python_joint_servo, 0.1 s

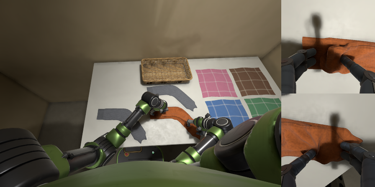R joints 57 -22 117 40 -103 81, 259 -367 824, 0 0 -100, -66 -75 0, 53, tips 0 -36 145, 12 34 147, -12 34 147. L joints -44 6 90 29 -68 131, 385 -142 823, 0 0 -100, 3 -100 0, 51, tips 0 35 146, 12 -34 147, -12 -34 147. Torso joints 677. Base. Head -3 62. Camera 96 -5 1663, 47 -2 -88, -5 -100 0
right.servo_j([0.987, -0.385, 2.040, 0.692, -1.804, 1.422])
right.gripper.move(0.053)
right.move_thumb(0.000, -0.036, 0.145)
right.move_index(0.012, 0.034, 0.147)
right.move_middle(-0.012, 0.034, 0.147)
left.servo_j([-0.767, 0.100, 1.574, 0.507, -1.180, 2.293])
left.gripper.move(0.051)
left.move_thumb(0.000, 0.035, 0.146)
left.move_index(0.012, -0.034, 0.147)
left.move_middle(-0.012, -0.034, 0.147)
torso.move(0.677)
base.move(0.000, 0.000, 0.000)
head.move(-0.052, 1.082)

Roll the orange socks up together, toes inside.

right.servo_j([1.000, -0.382, 2.036, 0.690, -1.812, 1.411])
right.gripper.move(0.061)
right.move_thumb(0.000, -0.042, 0.145)
right.move_index(0.012, 0.041, 0.147)
right.move_middle(-0.012, 0.041, 0.147)
left.servo_j([-0.761, 0.094, 1.582, 0.509, -1.186, 2.290])
left.gripper.move(0.060)
left.move_thumb(0.000, 0.042, 0.146)
left.move_index(0.012, -0.041, 0.147)
left.move_middle(-0.012, -0.041, 0.147)
